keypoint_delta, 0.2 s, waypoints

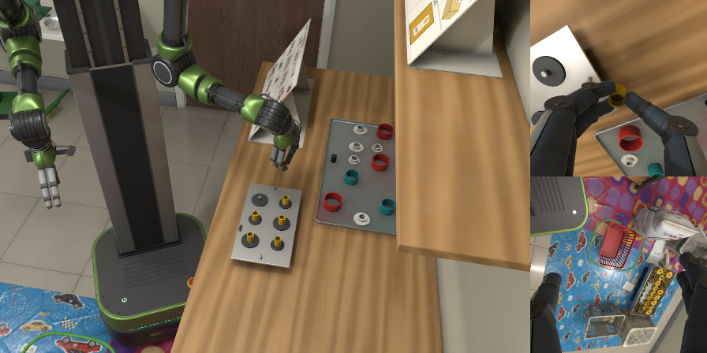R -563 1078 973, 10 94 -33, 29 -34 -89, 126, tips 0 -75 146, 12 74 147, -12 74 147. L 93 1078 1108, 0 100 1, 65 -1 76, 9, tips 0 14 145, 12 -12 147, -12 -11 147. Base. Camera 2012, 2 72 70, 100 -3 0

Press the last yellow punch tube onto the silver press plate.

R500500500i500500500m500500500 L463502459496501489502500508t500492497i500509497m500506498 B500500500
